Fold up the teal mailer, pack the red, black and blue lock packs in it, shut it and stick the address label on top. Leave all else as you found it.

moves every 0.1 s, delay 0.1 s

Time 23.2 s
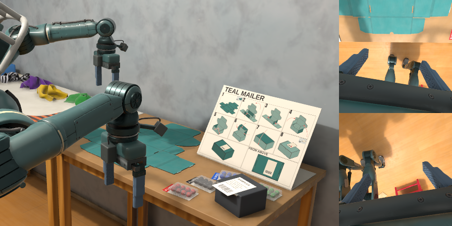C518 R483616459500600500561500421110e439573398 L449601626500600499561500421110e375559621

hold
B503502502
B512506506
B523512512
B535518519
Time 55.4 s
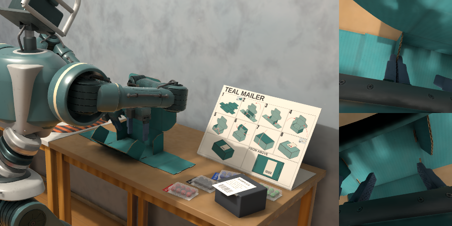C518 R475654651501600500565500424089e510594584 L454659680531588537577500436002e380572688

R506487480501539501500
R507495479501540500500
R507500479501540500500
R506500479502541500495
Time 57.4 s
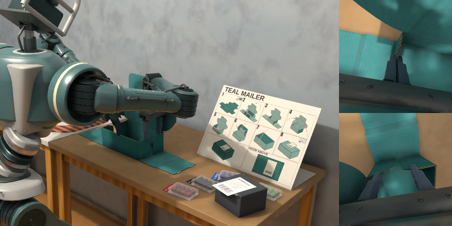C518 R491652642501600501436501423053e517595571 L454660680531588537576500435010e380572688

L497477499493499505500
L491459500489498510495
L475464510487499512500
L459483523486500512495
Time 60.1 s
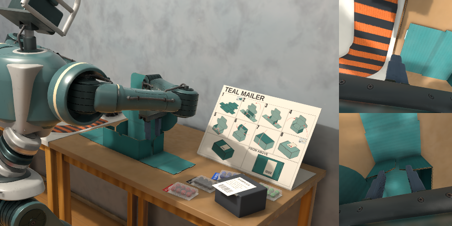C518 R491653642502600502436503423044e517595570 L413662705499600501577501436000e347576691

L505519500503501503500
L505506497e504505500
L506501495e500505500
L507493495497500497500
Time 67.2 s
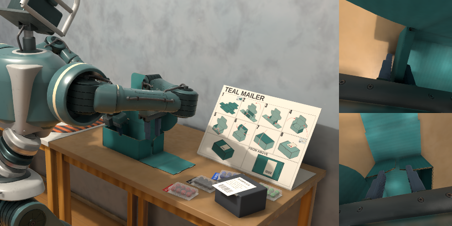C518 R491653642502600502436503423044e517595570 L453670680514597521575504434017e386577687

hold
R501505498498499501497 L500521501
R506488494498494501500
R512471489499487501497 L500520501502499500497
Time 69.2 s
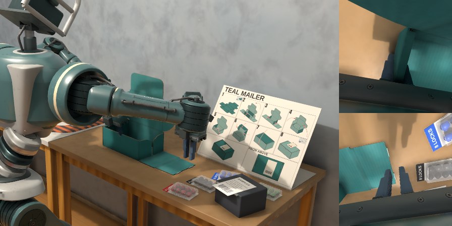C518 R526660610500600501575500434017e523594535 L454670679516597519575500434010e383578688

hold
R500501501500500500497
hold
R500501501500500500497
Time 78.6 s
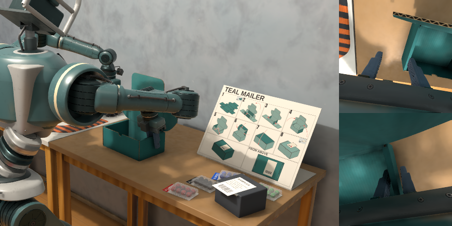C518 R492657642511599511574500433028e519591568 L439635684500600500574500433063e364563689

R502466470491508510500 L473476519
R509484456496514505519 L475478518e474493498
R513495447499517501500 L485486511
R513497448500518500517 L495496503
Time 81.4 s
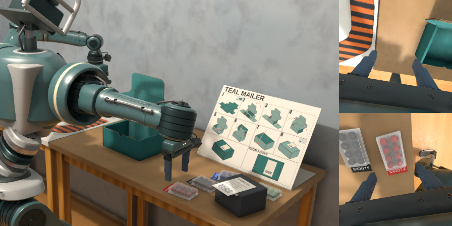C518 R514658571500600500442500419084e511586498 L427625692500600500574500433077e353560688

R515529490500500500496
R514532490500500500497
R508525494
R503514498500500500497 L500500500
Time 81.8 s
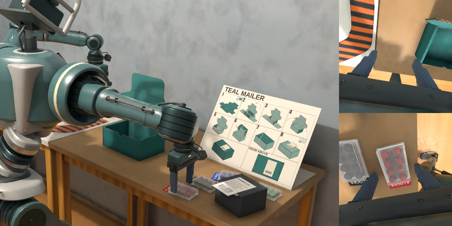C518 R519669568500600500442500419078e511587498 L427625692500600500574500433077e353560688

hold
R500500500500500500497
R500500500
R500500500500500500497
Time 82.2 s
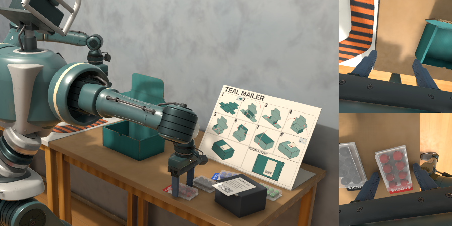C518 R519671568500600500442500419072e511588499 L427625692500600500574500433077e353560688

hold
R500500500500500500497
hold
R500500500500500500497
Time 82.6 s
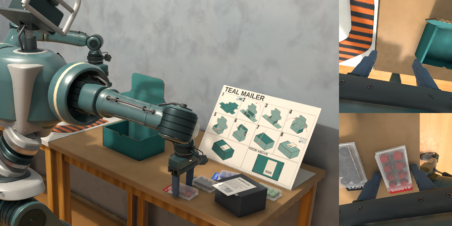C518 R519671568500600500442500419066e511588499 L427625692500600500574500433077e353560688

hold
R500500500500500500497
hold
R500500500500500500497
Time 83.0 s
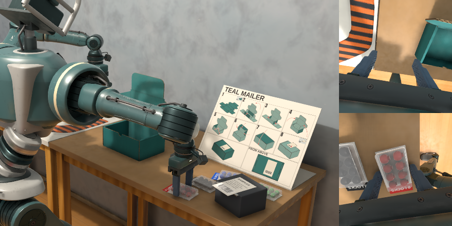C518 R519671568500600500442500419060e511588499 L427625692500600500574500433077e353560688

hold
R500500500500500500497
hold
R500500500500500500497
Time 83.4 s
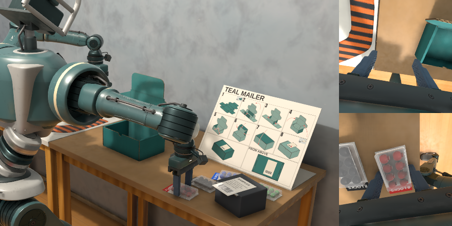C518 R519671568500600500442500419054e511588499 L427625692500600500574500433077e353560688

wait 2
R500499500
R500496500
R500490500
R500473500
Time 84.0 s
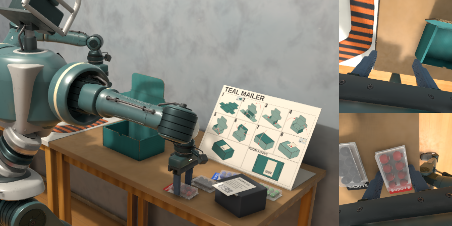C518 R519670568500600500442500419053e511588498 L427625692500600500574500433077e353560688

R499461500
R499470500
hold
R501499500
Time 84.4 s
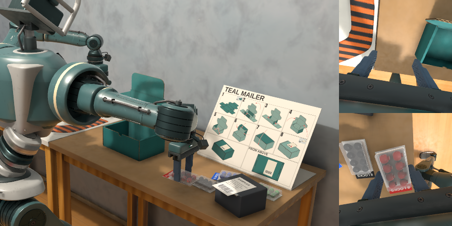C518 R519658568500600500442500419053e509585495 L427625692500600500574500433077e353560688

hold
R498498503500499500500
R489486517500494500500
R479473533500488500500
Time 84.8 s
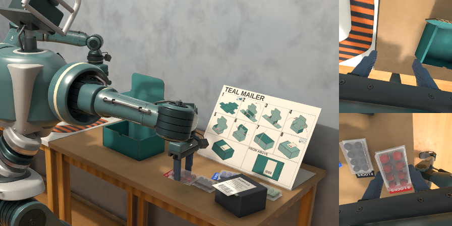C518 R518656571500600500445500417053e511586497 L427625692500600500574500433077e353560688

R476471541500480500500e522501534
R478477540500474500500e521499538
R484485534500470500500e517499536
R487492530500468500500e514499533
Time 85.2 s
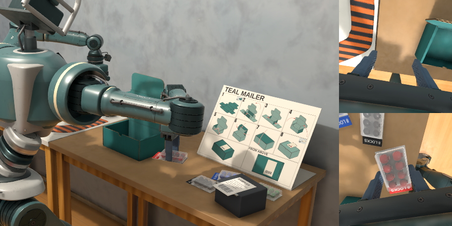C518 R509646585500600500471500404053e517586508 L427625692500600500574500433077e353560688

R489495528500468500500e511499531
R489496527500468500500
R489496530500468500500
R488497535501468500500
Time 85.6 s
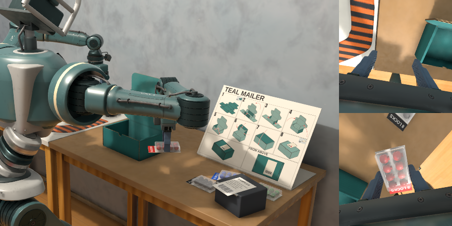C518 R503644599501600500524499403053e523586526 L427625692500600500574500433077e353560688

R487497544501471500500
R487498553500473500500
R487500559500477500500
R486501561500481500500
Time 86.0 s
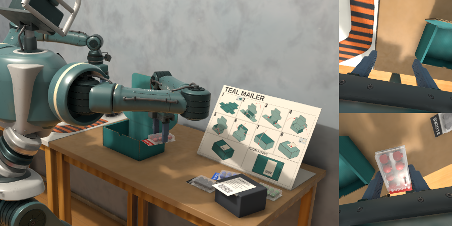C518 R497643620500600500559500419053e524587549 L427625692500600500574500433077e353560688

R484501559501484500500
R480501557501486500500
R471501553501492500500e480497555
R463501549500497500500
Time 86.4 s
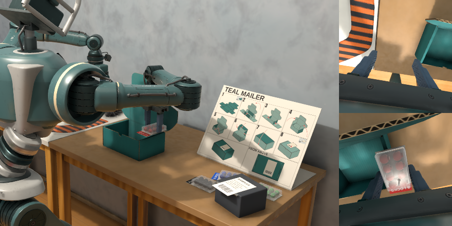C518 R490644641500600500573500432053e519588568 L427625692500600500574500433077e353560688

R459501546
R458504544
R462514539
R469527533
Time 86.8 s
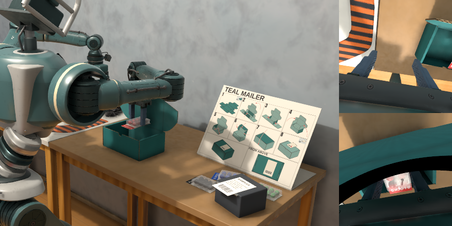C518 R470646661500600499574500433053e503588594 L427625692500600500574500433077e353561688

R482544520
R494555507
R501550500
R502537499501500500513
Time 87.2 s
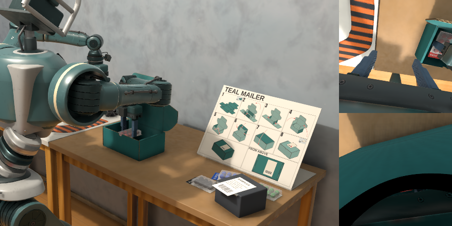C518 R465665666500600500574500433053e496598599 L428625692500600500574500433077e353561688

R501519500
hold
hold
hold
hold
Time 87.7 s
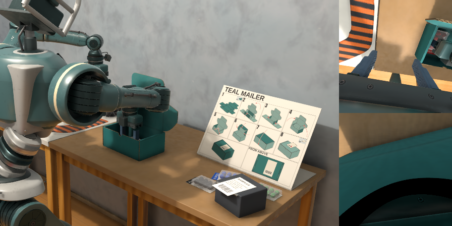C518 R465670666500600500574500433066e496601598 L427625692500600500574500433077e353561688

R499474499
R499449498
R503438494
R509447487
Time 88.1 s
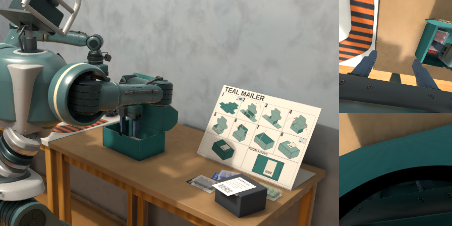C518 R465657666500600501574500433066e498595598 L427625692500600500574500433077e353561688

R523464474
R535483462
R543495455
R543498454499501500500
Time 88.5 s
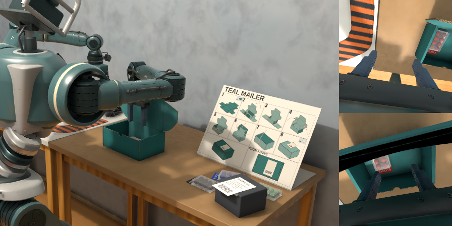C518 R476644654500600501574500433066e508587588 L427625692500600500574500433077e353561688

R541499454499504500500
R540499452500509500504
R537500451500517500500
R535500449499524500504
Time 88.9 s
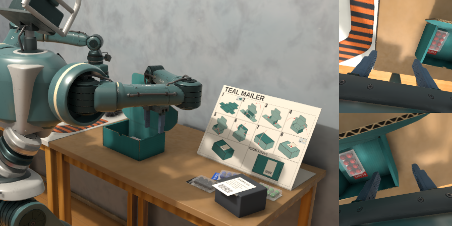C518 R496643632500600501564501423070e522587560 L427625692500600500574500433077e353561688

R533500451499527500500
R532501453499529500500
R529502460500531500500
R526504466500532500505
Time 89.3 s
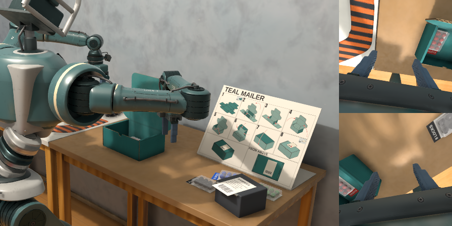C518 R508643615500600500533500406072e524587543 L427625692500600500574500433077e353561688

R523505473499532500500
R521505477499532500500
R520505478500532500500
R520506478500532500505
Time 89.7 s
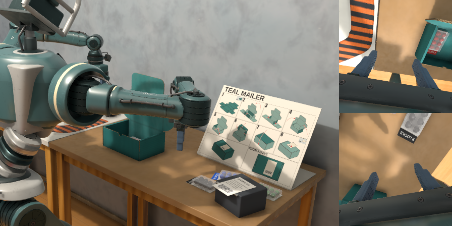C518 R519646602500600500481500402077e523588527 L427625692500600500574500433077e353561688

R522510476500532500500e495497479
R524515474500531500500
R528525471500528500500
R528533470500522500500
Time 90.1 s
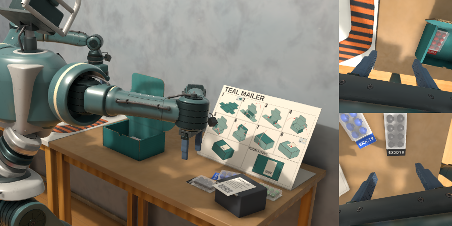C518 R528650593500600500444500417082e521587519 L427625692500600500574500433077e353561688

R518524480500513500500
R506509493500504500503
hold
hold
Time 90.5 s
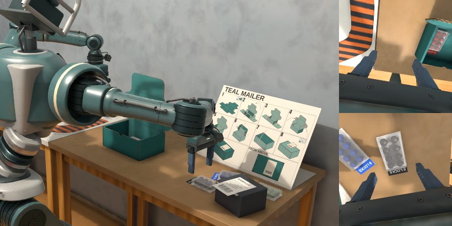C518 R535658586500600500432500427085e519589514 L427625692500600500574500433077e353561688

R500500500
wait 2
R507514494500500500497
R513528488500500500496
R512531488500500500497
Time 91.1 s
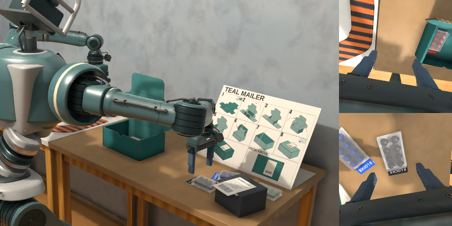C518 R536662585500600500432500427081e519590513 L427625692500600500574500433077e353561688

R507524494
R503514498500500500497
hold
R500500500500500500497
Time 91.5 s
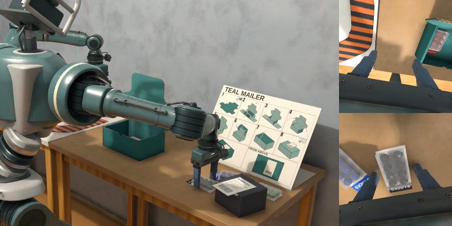C518 R539671582500600500432500427076e519592514 L427625692500600500574500433077e353561688

hold
R500500500500500499497
hold
R500500500500500500497
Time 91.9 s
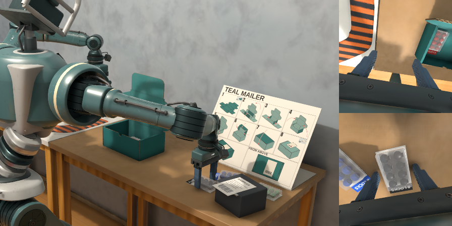C518 R539671582500600500432500427070e519592514 L427625692500600500574500433077e353561688

hold
R500500500500500500497
hold
R500500500500500500497
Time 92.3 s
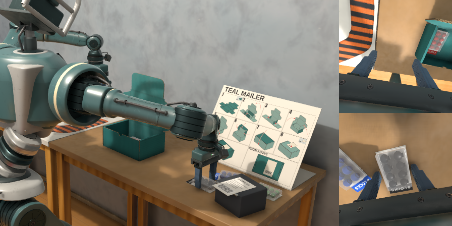C518 R539671582500600500432500427064e519592514 L427625692500600500574500433077e353561688

hold
R500500500500500500497
hold
R500500500500500500497
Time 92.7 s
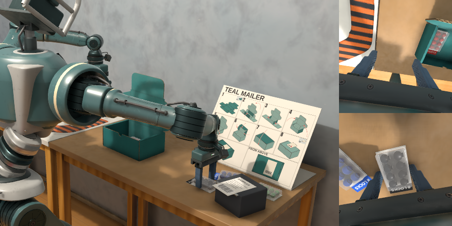C518 R539671582500600500432500427058e519592514 L427625692500600500574500433077e353561688

hold
R500500500500500500497
hold
hold
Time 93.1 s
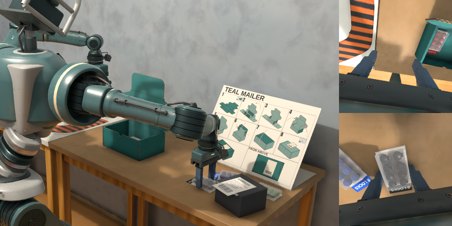C518 R539671582500600500432500427054e519592514 L427625692500600500574500433077e353561688

R500499500500500500497
R500496500
R500489500
R500473500
R500460500
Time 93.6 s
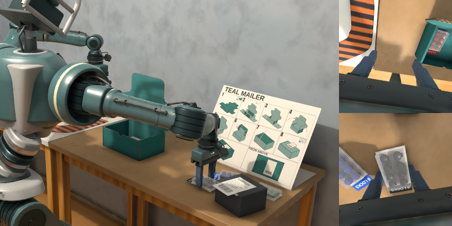C518 R539668582500600500432500427053e518590512 L427625692500600500574500433077e353561688

R499470500
R500489500
hold
hold
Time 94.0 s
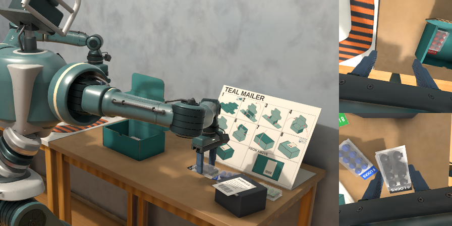C518 R539658582501600500432500427053e518589511 L427625692500600500574500433077e353561688

R485486515500494500500
R472474529500488500500
R466471535500480500500e509494523
R469477533500475500500
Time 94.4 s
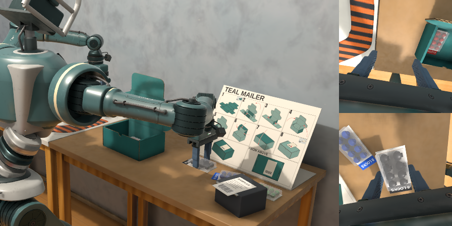C518 R532651590501600500440501420053e520588517 L427625692500600500574500433077e353560688

R473485528500471500500
R477492524500469500500
R481496521500469500500
R482496520500469501500
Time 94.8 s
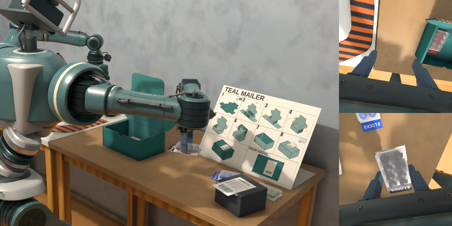C518 R520645601501600500479500402053e523587527 L427625692500600500574500433077e353560688

R481496520500469501500
R480496522500469500500
R478497527500469500500e503498530
R477498532500470500500e502497535
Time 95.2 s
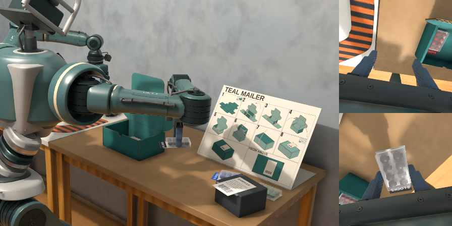C518 R512644610500600500525500403053e524587537 L427625692500600500574500433077e353560688

R474499540500472500500e500499543
R470500546500474500500e496499553
R468500550500476500500e492502555
R468500551501480500500e487502556
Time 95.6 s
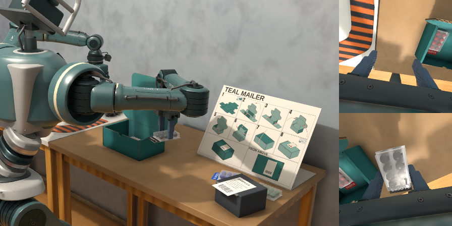C518 R502643625500600500557500418053e523586552 L427625692500600500574500433077e353560688

R466502550501486500500e483500555
R465505546500493500500e480503550
R468516540500497500500e479508543
R474531531e480514534
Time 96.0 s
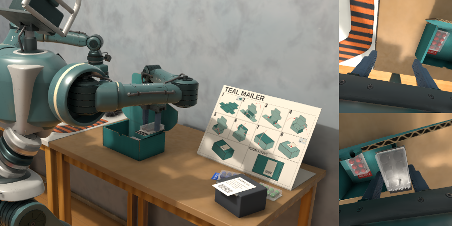C518 R485645647500600500574500433053e513588580 L427625692500600500574500433077e353560688

R486547517e486523519
R495553506501501500500
R501547500
R501534499501500500514
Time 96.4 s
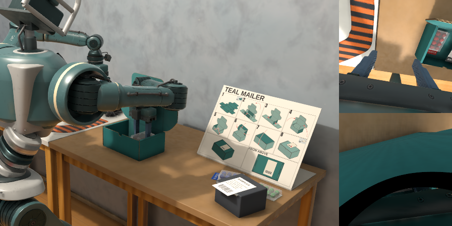C518 R480664653500600500574500433053e509598585 L427625692500600500574500433077e353560688

R500516500
R500505500
hold
hold
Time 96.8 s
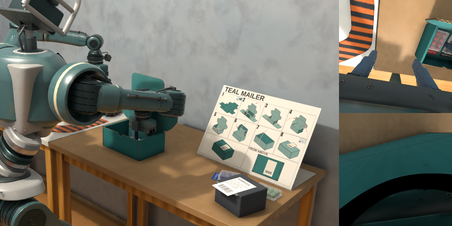C518 R480670653500600501574500433067e508600585 L427625692500600500574500433077e353560688

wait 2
R500476499
R500451498
R502439495
R506445488
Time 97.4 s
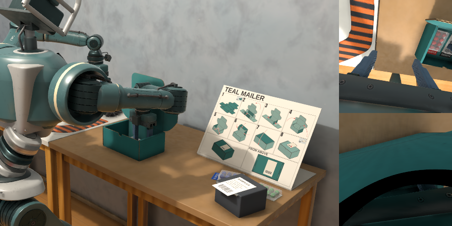C518 R480661653500600501574500433067e510595584 L427625692500600500574500433077e353560688

R518464475
R530481462499502500500
R537494454499506500500
R538497453500511500504
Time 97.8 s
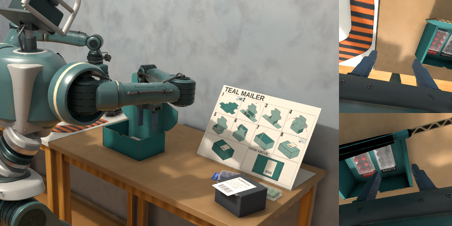C518 R487644644500600500573500432067e517587574 L427625692500600500574500433077e353560688

R537499453500516500500
R537500454500519500507
R540501456499522500500
R543502460499524501503
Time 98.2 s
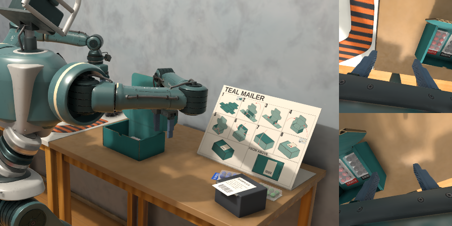C518 R505643622501600501554500416074e524587546 L427625692500600500574500433077e353560688

R547504467499527501500
R551506474500530500503
R553506479500532499500
R553507481500531499503
